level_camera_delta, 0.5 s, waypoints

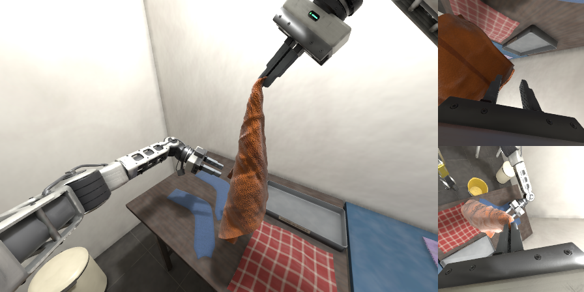R 98 20 330, -55 80 24, -59 -58 56, 3. L -1 353 461, 90 40 -18, 20 0 98, 38. Base. Head 12 28. Camera 1385, 0 47 88, 100 0 0

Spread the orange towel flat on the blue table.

R500500500500500500497 L522509496500500501497 B500500500
